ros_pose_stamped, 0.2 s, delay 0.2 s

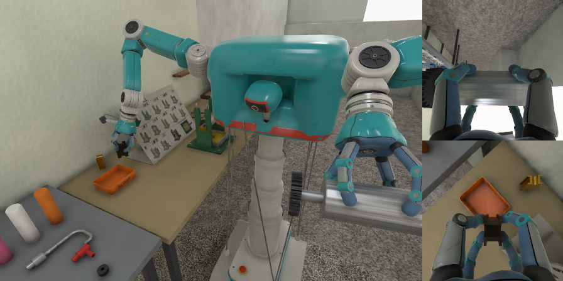R 278 -555 148, 31 -27 -91, -95 -7 -30, 32, tips 0 -23 122, 23 0 122, 0 23 122, -23 0 122. L 525 253 381, 76 12 -64, -56 64 -54, 73, tips 0 44 123, 45 0 123, 0 -42 123, -43 0 123. Base. Camera 817 179 619, -76 -43 -49, -46 89 -6
right_pose: {position: {x: 0.2775, y: -0.5549, z: 0.1480}, orientation: {x: -0.702, y: 0.680, z: -0.210, w: 0.009}}
right_gripper: {position: 0.0322}
right_thumb: {thumb_x: 0.0000, thumb_y: -0.0227, thumb_z: 0.1219}
right_index: {index_x: 0.0231, index_y: 0.0000, index_z: 0.1222}
right_middle: {middle_x: 0.0000, middle_y: 0.0230, middle_z: 0.1222}
right_ring: {ring_x: -0.0233, ring_y: 0.0000, ring_z: 0.1218}
left_pose: {position: {x: 0.5255, y: 0.2526, z: 0.3806}, orientation: {x: -0.407, y: 0.810, z: -0.129, w: 0.403}}
left_gripper: {position: 0.0730}
left_thumb: {thumb_x: 0.0000, thumb_y: 0.0442, thumb_z: 0.1229}
left_index: {index_x: 0.0447, index_y: 0.0000, index_z: 0.1229}
left_middle: {middle_x: 0.0000, middle_y: -0.0422, middle_z: 0.1230}
left_ring: {ring_x: -0.0431, ring_y: 0.0000, ring_z: 0.1229}
base: {forward: 0.0000, left: 0.0000, turn_left: 0.000}

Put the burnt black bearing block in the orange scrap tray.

right_pose: {position: {x: 0.2852, y: -0.5512, z: 0.1497}, orientation: {x: -0.708, y: 0.674, z: -0.210, w: 0.011}}
right_gripper: {position: 0.0174}
right_thumb: {thumb_x: 0.0000, thumb_y: -0.0057, thumb_z: 0.1139}
right_index: {index_x: -0.0038, index_y: 0.0000, index_z: 0.1080}
right_middle: {middle_x: 0.0020, middle_y: -0.0050, middle_z: 0.1062}
right_ring: {ring_x: 0.0032, ring_y: 0.0000, ring_z: 0.1069}
left_pose: {position: {x: 0.5192, y: 0.2600, z: 0.3833}, orientation: {x: -0.415, y: 0.805, z: -0.127, w: 0.405}}
left_gripper: {position: 0.0582}
left_thumb: {thumb_x: 0.0010, thumb_y: 0.0233, thumb_z: 0.1180}
left_index: {index_x: 0.0087, index_y: 0.0010, index_z: 0.1109}
left_middle: {middle_x: 0.0100, middle_y: -0.0091, middle_z: 0.1120}
left_ring: {ring_x: -0.0181, ring_y: 0.0010, ring_z: 0.1169}
